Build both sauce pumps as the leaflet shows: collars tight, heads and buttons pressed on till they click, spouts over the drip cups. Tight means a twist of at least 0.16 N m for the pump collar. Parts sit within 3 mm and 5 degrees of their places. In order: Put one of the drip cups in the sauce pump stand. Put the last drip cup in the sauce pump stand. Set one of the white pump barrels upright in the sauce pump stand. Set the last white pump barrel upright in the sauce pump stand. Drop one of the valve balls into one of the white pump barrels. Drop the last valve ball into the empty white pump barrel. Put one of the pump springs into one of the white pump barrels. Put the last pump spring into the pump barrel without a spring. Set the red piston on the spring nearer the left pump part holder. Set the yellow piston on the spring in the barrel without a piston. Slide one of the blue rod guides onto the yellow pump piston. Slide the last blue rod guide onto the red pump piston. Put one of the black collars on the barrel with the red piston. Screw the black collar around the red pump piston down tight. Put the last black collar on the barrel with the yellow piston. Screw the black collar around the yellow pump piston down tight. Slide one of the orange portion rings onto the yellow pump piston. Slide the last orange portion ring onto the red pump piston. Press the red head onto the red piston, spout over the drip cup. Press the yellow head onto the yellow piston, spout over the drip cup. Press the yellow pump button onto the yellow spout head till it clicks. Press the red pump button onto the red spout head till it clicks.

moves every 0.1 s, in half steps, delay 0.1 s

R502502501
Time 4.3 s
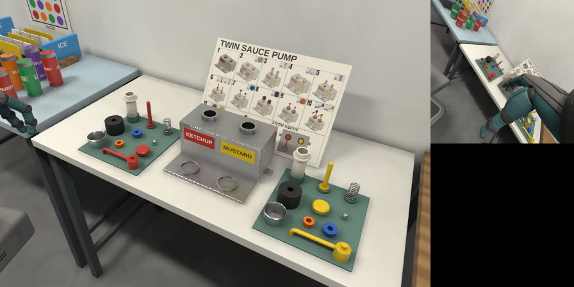C536 R426569341500600500525500597080t513490603i518589604m503590605e352540344

R502496501
R502484501e500482500
R500464500e500464500
R500448500e500448500
R500442500e502446501
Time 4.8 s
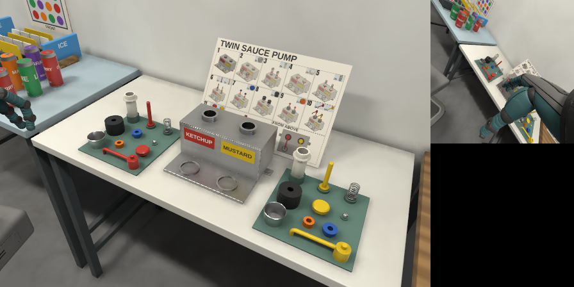C536 R426566341500600500525500597080t513490603i518589604m503590605e352538344

R500444503e502448501
R500454503e500450500
R502470501e496456499
hold
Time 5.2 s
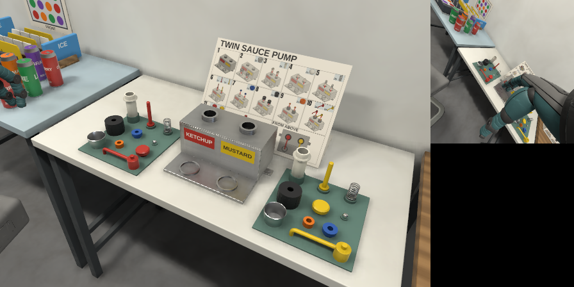C536 R426556341500600500525500597080t513490603i518589604m503590605e352529344

hold
hold
hold
hold
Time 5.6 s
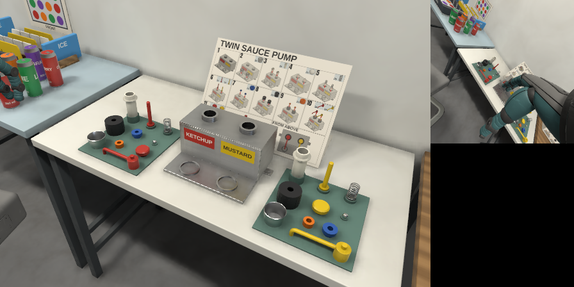C536 R426554341500600500525500597080t513490603i518589604m503590605e352525344

B500499500
B501494497
B502484493
B504472488
B505461484
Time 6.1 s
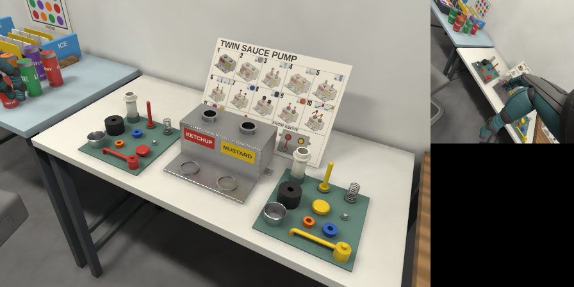C536 R428554340500600500526500597080t513490603i518589604m503590605e354525343

B507451480
R502502501 B507443476
B508436473
B508431471
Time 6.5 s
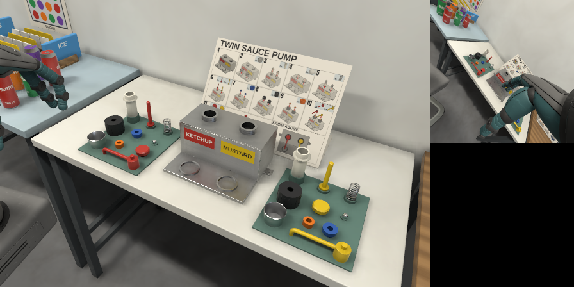C536 R446554335500600500531500595080t513490603i518589604m503590605e373525341

B509428470
B509426469
B509427469
B508429470
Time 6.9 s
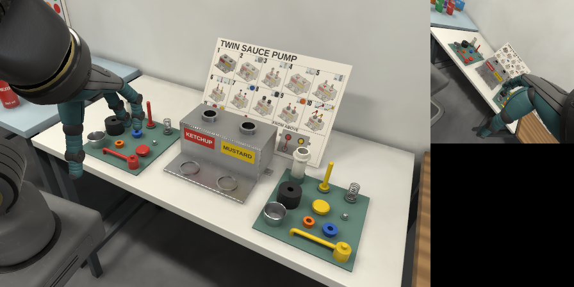C536 R473554323500600500539500592080t513490603i518589604m503590605e400525336

B508434472
B507441475
B507449479
B506459483
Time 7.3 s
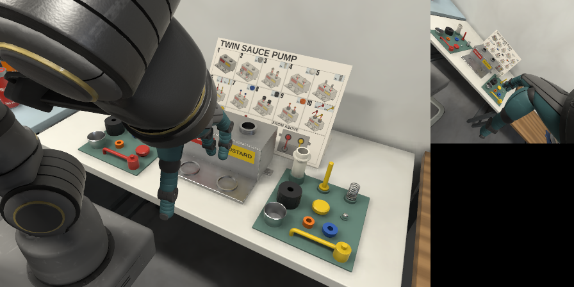C536 R498554310500600500546500589080t513490603i518589604m503590605e426525329

B505469487
B503481491
B501491496
hold
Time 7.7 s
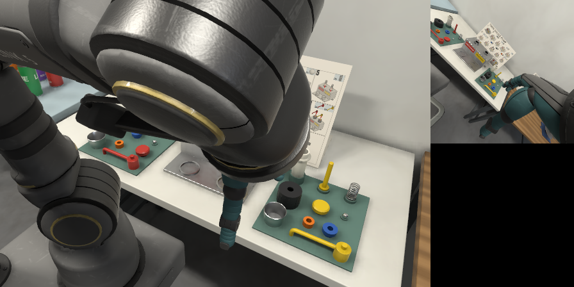C536 R510554303500600500549500587080t513490603i518589604m503590605e439525325

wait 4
Ri501500500
Rm501500500
Ri502500500m502500500
hold
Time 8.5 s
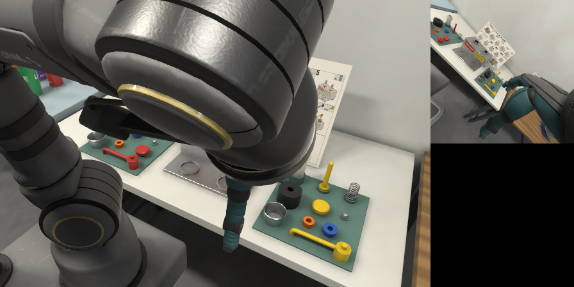C536 R510554303500600500549500587080t513490603i519589604m504590605e440525325

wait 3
R502506504i500499500
R507520519500496500500t500506501i500493501m500494500
R516540540500490500500t500510501i500492501m500489500
R524564564500484500500t500508501i500493501m500495500
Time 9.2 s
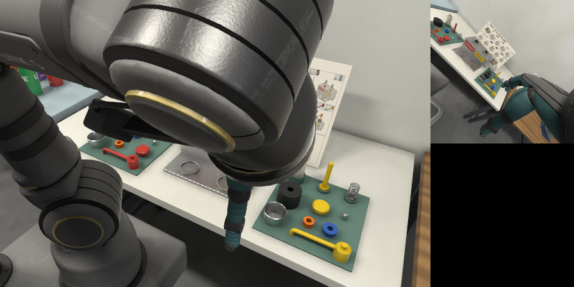C536 R511556305500600500548500588079t513493604i520584605m505586605e439525325

R530580579500480500500t500505500i500496500m500495500
R533588587500480500500t500504501m500498500
R535590591500478500500t500514501i500494501m500493500
R535590591500478500500t500502500i500499500m500499500
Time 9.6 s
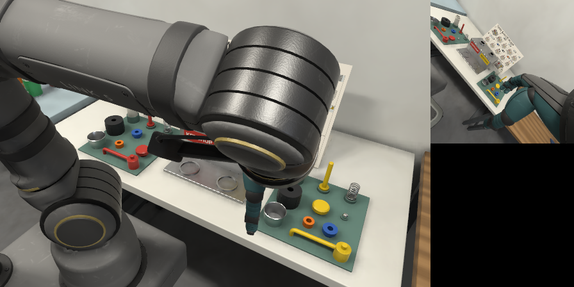C536 R516569318500600500538500592065t513501605i520578605m505580605e438526324

R533592590500478500500t500508500i500496500m500496500
R533592590501480498500t500493499i500503499m500502500
R533592590501480498500
R533592590501478498500
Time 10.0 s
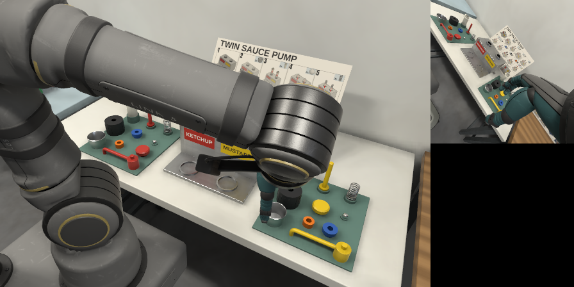C536 R522585334499600500526500597059t513505605i520577605m505577605e442525324

R535592588500478500500
R535594588500478500500
R535594588501480498500
R535594588500478497500
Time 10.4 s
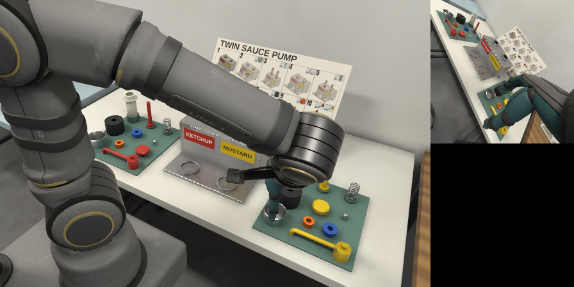C536 R527600349499600500513500599066t513500605i520579605m505579605e454523328

R535594588501478498500
R535594588501478498500
R534594585501480498500
R533594584501480498500
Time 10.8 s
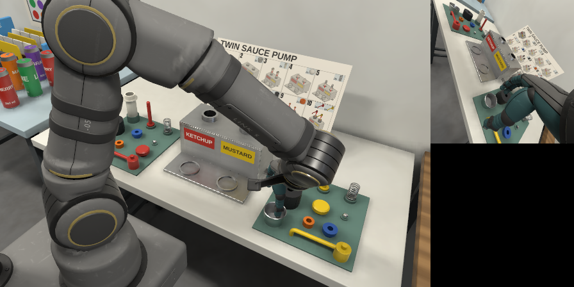C536 R533616364499600500500500600066t513500605i520579605m505579605e470525337

R533594581500480497500
R528584569501482498500
R521568552501488498500
R512540529501494498500
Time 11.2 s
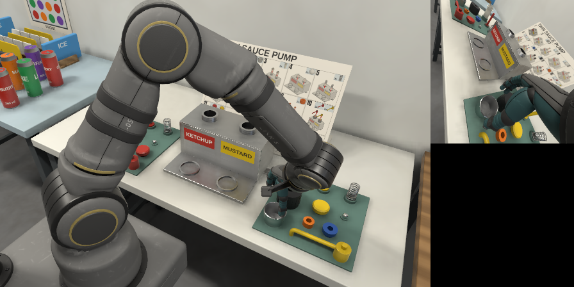C536 R538632377499600500488500599066t513500605i520579605m505579605e484533348

hold
hold
hold
hold
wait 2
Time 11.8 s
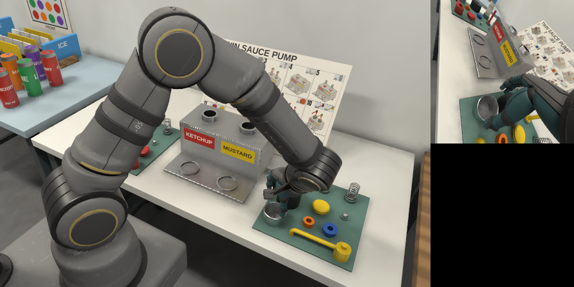C536 R539635380500600500486500599066t513500605i520579605m505579605e488536350

R503504500
hold
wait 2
R500516497
R500532494
